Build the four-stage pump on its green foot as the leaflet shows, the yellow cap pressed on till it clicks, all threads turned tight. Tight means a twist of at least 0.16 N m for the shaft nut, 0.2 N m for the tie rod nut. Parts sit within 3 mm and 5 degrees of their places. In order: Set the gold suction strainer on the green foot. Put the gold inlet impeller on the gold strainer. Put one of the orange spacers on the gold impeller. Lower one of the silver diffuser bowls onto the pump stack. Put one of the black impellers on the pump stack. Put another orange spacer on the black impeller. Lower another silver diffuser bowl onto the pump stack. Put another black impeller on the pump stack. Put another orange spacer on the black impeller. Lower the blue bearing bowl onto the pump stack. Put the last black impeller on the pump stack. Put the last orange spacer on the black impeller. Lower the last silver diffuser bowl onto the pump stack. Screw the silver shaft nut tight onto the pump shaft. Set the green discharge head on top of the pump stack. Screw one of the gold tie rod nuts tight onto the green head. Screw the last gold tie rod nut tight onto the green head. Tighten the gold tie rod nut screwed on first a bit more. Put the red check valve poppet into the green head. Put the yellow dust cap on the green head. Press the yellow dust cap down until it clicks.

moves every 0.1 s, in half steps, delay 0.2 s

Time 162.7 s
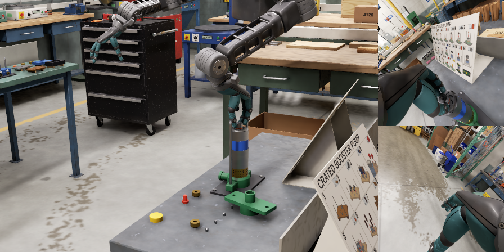C516 R409584800500600500403500477096t515488623i521606624m504606625r487607622e475529887 L536604623499600500439500421026t516474625i523433625m507433626r490460566e583519650

L500500500500392500500
L500498500500392500500
L502500500500392500500
L502500500500392500500
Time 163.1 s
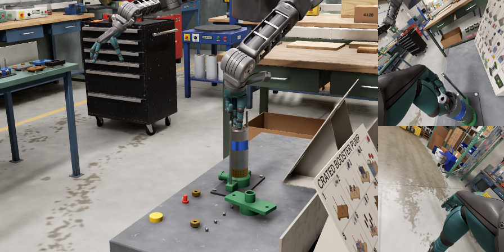C516 R409584800500600500403500477096t515488623i521606624m504606625r487607622e475529887 L536604623500600500511500401026t516474625i523433625m507433626r490460566e588509650

L504500501500398502500
L504500501500434502500
L504502501500474500500
hold
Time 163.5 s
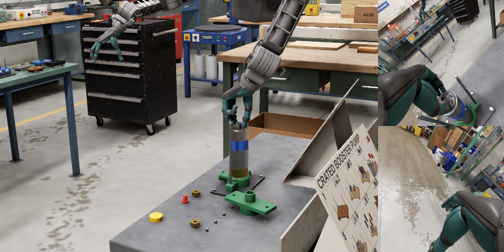C516 R409584800500600500403500477096t515488623i521606624m504606625r487607622e475529887 L535604623500600500576500435026t516474625i523433625m507433626r490460566e590492652

hold
Lt499493500i500505500m500506500
L500500502500504500500
L500500500500506500500t500494500i500505500m500506500
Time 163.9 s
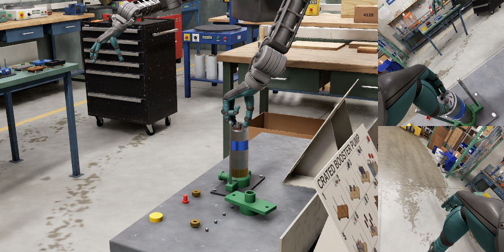C516 R409584800500600500403500477096t515488623i521606624m504606625r487607622e475529887 L536604623500600500583500444026t516474625i523433625m507433626r490460566e591490652

L498500500500510500500t500498499i500505500m500502499
L498500502500528500500t500499499i500505500
L500500502500550500500t500492498i500502499m500504498
L498500500500578502500t501485496i499503498m499506498r500499498
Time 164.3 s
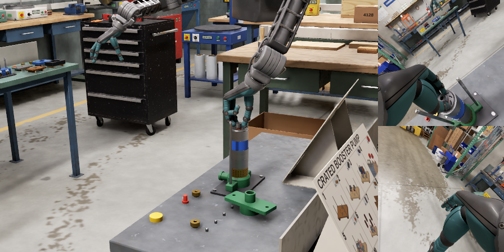C516 R409584800500600500403500477096t515488623i521606624m504606625r487607622e475529887 L536604623500600500580500441017t515470625i524438626m507438626r490460566e591490652

L498500500500598500500t501479494i499505497m499508497r500500497
L498500502500610500500i499506498r500500497
L498500502500614500500i499507498r500500497
L498500502500614500500t499482494r500500497
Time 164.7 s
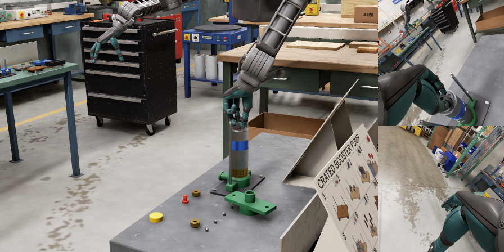C516 R410584799500600500403500477096t515488623i521606624m504606625r487607622e475529887 L536604623499600500542500409014t517469625i524439625m506439625r490459564e589500650

L497500503500614498500r500500497e473564502
L497500503500614498500r500500497
L497500503500616500500
L499500506500616500500t498482494r500499498
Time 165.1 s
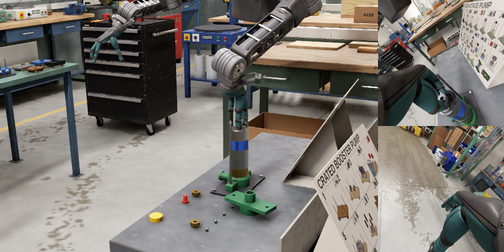C516 R409584799500600500403500477096t515488623i521606624m504606625r487607622e475529887 L536604623499600500465500406014t517468625i524440625m506439625r490460560e585517650

L499500506500614500500
L499500506500614498500
L499500504500616500500r500499499
L501500504500616500500
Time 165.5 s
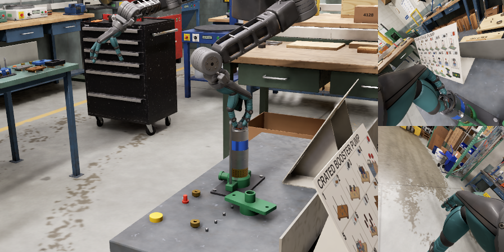C516 R409584799500600500403500477096t515488623i521606624m504606625r487607622e475529887 L536604622499600500409499459013t517468625i524440625m506439625r490459558e583519650

L501500504500616500500
L503500505500614498500t497482494r500499499
L503500505502614498500
L503500505502614500500
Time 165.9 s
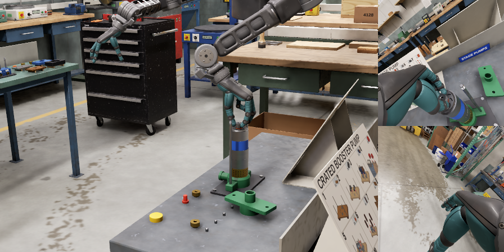C516 R409584800500600500403500477096t515488623i521606624m504606625r487607622e475529887 L536604623500600499407500537013t516468625i524439625m506439625r490458557e587510650

L503500503502616500500
L503500503500616500500
L505500503500608500500
L505500503502570500500
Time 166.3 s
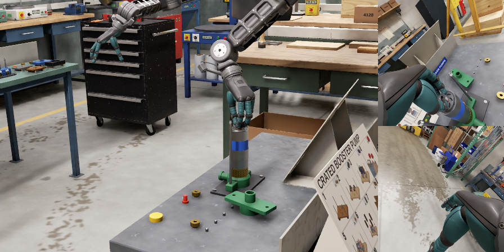C516 R409584800500600500403500477096t515488623i521606624m504606625r487607622e475529887 L535604623500600500462500592013t515468625i524440625m506439626r490457556e591493652

L506500501502530498500
hold
hold
L504500501502496500500t500487496i499505498m500506498
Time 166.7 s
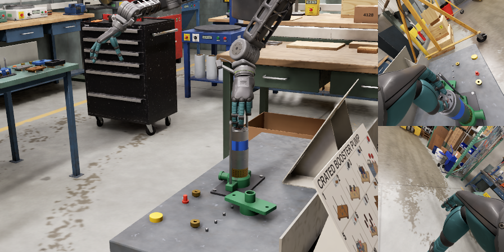C516 R409584800500600500403500477096t515488623i521606624m504606625r487607622e475529887 L535604623500600500512500599013t514467625i524440625m506439626r490457556e591482654

L504500501502486500500t500496499i500502499m500502499
L504500501500452500500t500501500i500499500m500499500
L502500500500416500500t500503500i500497500m500497500
L500500502500394500500t500504500i500495500m500495500
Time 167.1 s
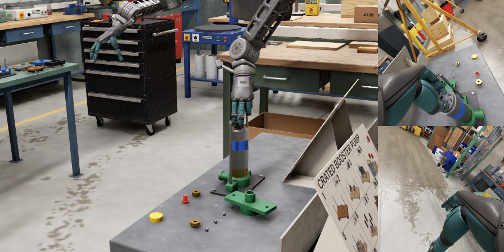C516 R409584800500600500403500477096t515488623i521606624m504606625r487607622e475529887 L535604623500600500511500599014t515468625i524439625m506438626r490457556e591483654

L500500502500390500500t500505500i499494500m500495500r500502504
L500500502500390500500t500503499i499497500m500497499r500503506
L500500500500392498500i500499500r500503507
L500500500500392498500t501500500r500501506
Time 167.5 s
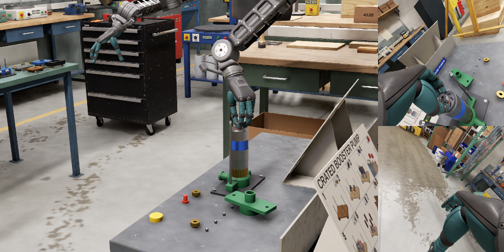C516 R409584800500600500403500477096t515488623i521606624m504606625r487607622e475529887 L536604623500600500446500584024t514473625i524434625m506434626r490458557e590496651

L500500500500392500500
L500500500500392500500m501501500
L500500498500394500500t500499500
L500502500500394500500r500500501
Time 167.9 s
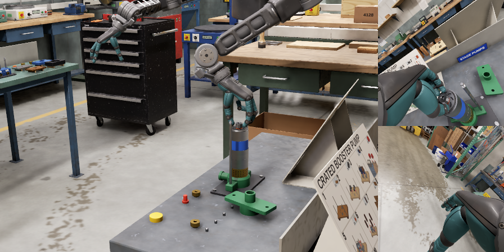C516 R409584800500600500403500477096t515488623i521606624m504606625r487607622e475529887 L536604623500600500403500523027t515474625i524433625m506432625r490460565e586512650

L500500500500392498500
L500500500500392498500
L502500498500392500500
L502500498500392500500
